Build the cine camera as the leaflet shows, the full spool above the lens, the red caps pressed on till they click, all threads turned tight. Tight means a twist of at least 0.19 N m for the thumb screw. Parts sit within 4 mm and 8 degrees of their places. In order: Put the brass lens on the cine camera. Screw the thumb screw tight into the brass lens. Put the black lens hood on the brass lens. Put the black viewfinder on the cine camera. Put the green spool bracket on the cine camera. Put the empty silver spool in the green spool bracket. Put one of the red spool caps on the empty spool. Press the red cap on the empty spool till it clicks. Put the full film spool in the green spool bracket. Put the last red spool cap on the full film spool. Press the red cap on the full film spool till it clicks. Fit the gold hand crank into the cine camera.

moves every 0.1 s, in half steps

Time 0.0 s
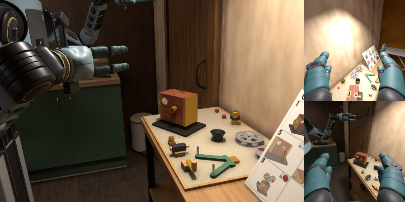C516 R469512395527507596596496474112t519434631i519566631m481566631r481434631e398550373 L494469513582507443443510419112t519566631i519434631m481434631r481566631e411520581

R498500501 L497500499
R498498501
R499490503507500501500
R502474504518498506500e502498495 L496498502
R507454506531496513500e502494490
R511434506546492522500e504490483
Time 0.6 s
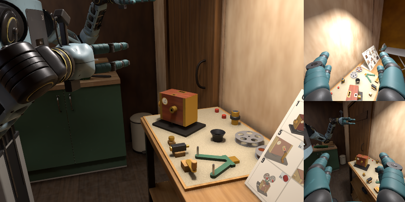C516 R469508396526501597597501474112t519434631i519566631m481566631r481434631e398549372 L494469513582507443443510419112t519566631i519434631m481434631r481566631e411520581

R517414504561490531500e506490482
R522396495577484543500e507488480
R530382479593478556500e508486477
R545376457608468571500e509484475
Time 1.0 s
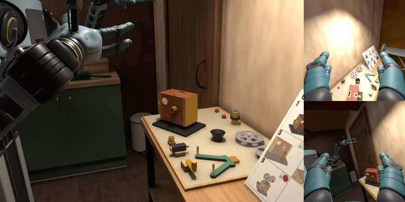C516 R473493396521470593595529487112t519434631i519566631m481566631r481434631e399547369 L494469513582507443443510419112t519566631i519434631m481434631r481566631e411520581

R563380432621458586500e508482473
R589396408632448603500e509480470
R621426386643434618500e511478469
R655472374654422633500e512474467
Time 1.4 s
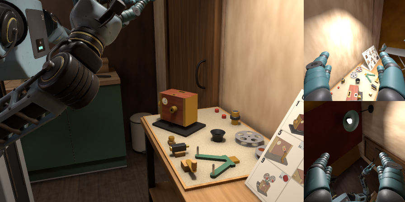C516 R485474383528428563565563543112t519434631i519566631m481566631r481434631e401544363 L494469513582507443443510419112t519566631i519434631m481434631r481566631e411520581

R681522374665410643500e513474469
R682556397668406646500e512474471
R657566434665406639500e511478476
R619556474660410626500e509482481
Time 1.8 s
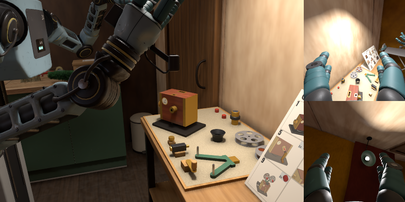C516 R515478364568429519488515598112t519434631i519566631m481566631r481434631e404539358 L494469513582507443443510419112t519566631i519434631m481434631r481566631e411520581

R579548508657420614500e511484485
R548546527655434606500e513484486
R528560536654446602500e513482484
R515576535651462599500e514480481
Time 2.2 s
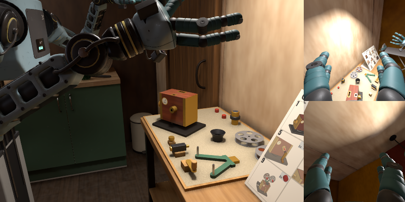C516 R527487366595470509471425560112t519434631i519566631m481566631r481434631e405537356 L494469513582507443443510419112t519566631i519434631m481434631r481566631e411520581

R505590522646480594500e515476479
R499598509641496592500e516472476
R490598498634512587500e513470475
R482596493626524583500e514468477
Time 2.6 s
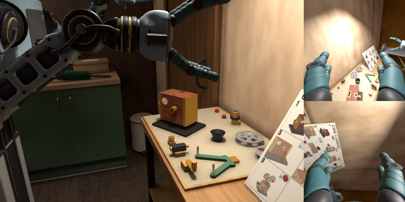C516 R528501368599509511510401494112t519434631i519566631m481566631r481434631e408533352 L494469513582507443443510419112t519566631i519434631m481434631r481566631e411520581

R473588492616536579500e512468477
R466580491605542575500e513470479
R460570493592548570500e513470479
R457560492581550563500e512474482
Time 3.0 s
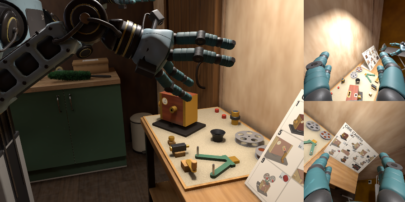C516 R523518367587548511540443428112t519434631i519566631m481566631r481434631e409529349 L494469513582507443443510419112t519566631i519434631m481434631r481566631e411520581

R456550493568550558500e510474483
R456540495558548549500e510478487
R459534496547544543500e508480488
R465526495537538536500e507484491
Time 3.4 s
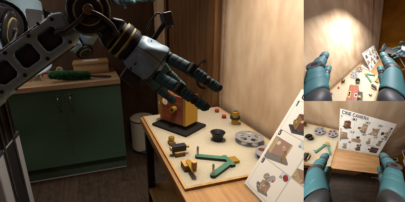C516 R516526366573568510529483406112t519434631i519566631m481566631r481434631e410525347 L494469513582507443443510419112t519566631i519434631m481434631r481566631e411520581

R471518497528530530500e508486492
R478512499519522520500e506488493
R485506500512514512500e503492497
hold
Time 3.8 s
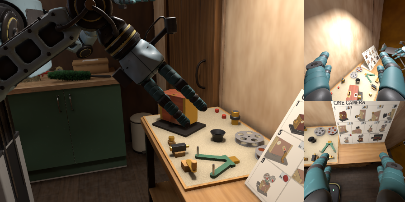C516 R512529365564576510516499401112t519434631i519566631m481566631r481434631e411524346 L494469513582507443443510419112t519566631i519434631m481434631r481566631e411520581

R496500500
hold
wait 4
R496496502
hold
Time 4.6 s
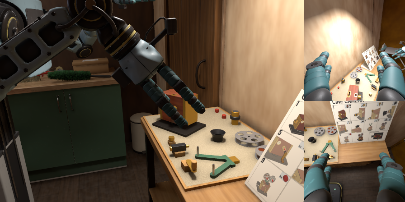C516 R512529365564577510515500401112t519434631i519566631m481566631r481434631e411524346 L494469513582507443443510419112t519566631i519434631m481434631r481566631e410520581

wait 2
R496498502
L497498497498502501500
L493494488489506505500
L485486474472514510500e506502498
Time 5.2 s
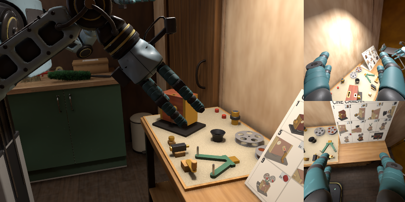C516 R512529365564577510515500401112t519434631i519566631m481566631r481434631e411524346 L494469513582507443442510419112t519566631i519434631m481434631r481566631e411520581

L473476457450526521500e506502498
L461462443427538533500e506502498
L451446436403550548500e508504494
L440426436383560562500e510506493
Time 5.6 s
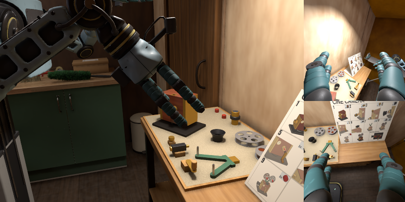C516 R512529365564577510515500401112t519434631i519566631m481566631r481434631e411524346 L489463504570496428430473434112t519566631i519434631m481434631r481566631e412520580

L439408448365572581500e515508489
L442392470349584601500e517508489
L457382501337596619500e520510485
L482382534327608634500e522510484
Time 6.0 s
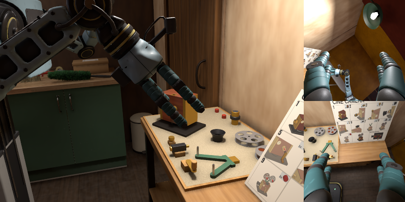C516 R512529365564577510515500401112t519434631i519566631m481566631r481434631e411524346 L480447497546463420448415509112t519566631i519434631m481434631r481566631e414521579

L519396566319616648500
L562426589313624657500
L605472599307626666500
L637528592303624670500e527512478
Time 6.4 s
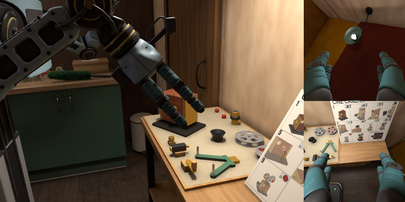C516 R512529365564577510515500401112t519434631i519566631m481566631r481434631e411524346 L486432509549430448545469584112t519566631i519434631m481434631r481566631e418522577

L656590571302616673500e525508481
L653648539302602675500e523504484
L633696502310584676500e523504484
L601732472320562676500e522502484
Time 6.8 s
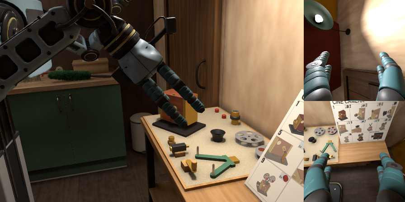C516 R512529365564577510515500401112t519434631i519566631m481566631r481434631e411524346 L511451519586456475547588509112t519566631i519434631m481434631r481566631e421524574

L561756465337534673500e515502489
L522762475360506668500e508500494
L487752490388482656500e502500499
L458726503414468641500e500500500
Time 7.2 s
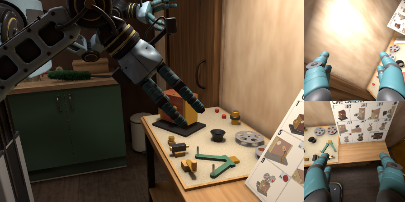C516 R512529365564577510515500401112t519434631i519566631m481566631r481434631e411524346 L520488514595515473471573438112t519566631i519434631m481434631r481566631e423525572

L440692508435462623500e500500500
L432654509453462605500
L436618508466466584500e502500499
L446582506478472561500e504498498
